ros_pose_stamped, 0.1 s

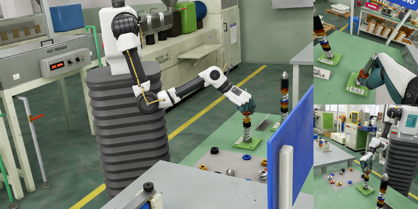R 489 -308 156, 26 25 -93, 69 -73 -1, 18, tips 16 24 124, 15 70 125, 7 44 65, -10 42 58, -21 41 52. Base. Camera 38 -1714 728, 4 94 -33, 99 -8 -11
pose: {position: {x: 0.4893, y: -0.3082, z: 0.1556}, orientation: {x: -0.914, y: -0.362, z: -0.171, w: 0.071}}
gripper: {position: 0.0182}
thumb: {thumb_x: 0.0157, thumb_y: 0.0237, thumb_z: 0.1241}
index: {index_x: 0.0152, index_y: 0.0695, index_z: 0.1250}
middle: {middle_x: 0.0066, middle_y: 0.0442, middle_z: 0.0649}
ring: {ring_x: -0.0098, ring_y: 0.0422, ring_z: 0.0580}
little: {little_x: -0.0212, little_y: 0.0408, little_z: 0.0523}
base: {forward: 0.0000, left: 0.0000, turn_left: 0.000}

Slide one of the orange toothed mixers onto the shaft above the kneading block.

pose: {position: {x: 0.4891, y: -0.3084, z: 0.1401}, orientation: {x: -0.914, y: -0.361, z: -0.172, w: 0.069}}
gripper: {position: 0.0211}
thumb: {thumb_x: 0.0157, thumb_y: 0.0207, thumb_z: 0.1241}
index: {index_x: 0.0152, index_y: 0.0725, index_z: 0.1250}
ring: {ring_x: -0.0098, ring_y: 0.0423, ring_z: 0.0581}
little: {little_x: -0.0211, little_y: 0.0409, little_z: 0.0517}
base: {forward: 0.0000, left: -0.0001, turn_left: 0.000}
